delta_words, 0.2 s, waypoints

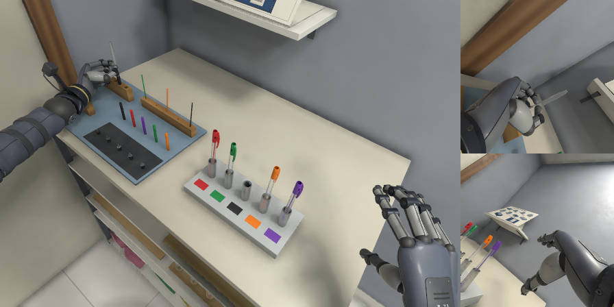R 257 372 215, -6 43 90, -3 -90 43, 96, tips 15 -12 123, 21 106 124, 4 106 125, -13 107 122, -28 104 102. L -298 438 747, 80 -6 60, 60 -5 -80, 0, tips 18 -36 106, 19 -53 108, 7 -44 64, -10 -42 57, -22 -42 52. Base. Camera 553, 6 72 69, 100 -8 0

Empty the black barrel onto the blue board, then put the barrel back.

R right 0t500500500i500500500m500500500r500500500l500500500 L up 2 tipaway 0 open 1t501497499i501504498m500500500r500501500l500500500 B500500500
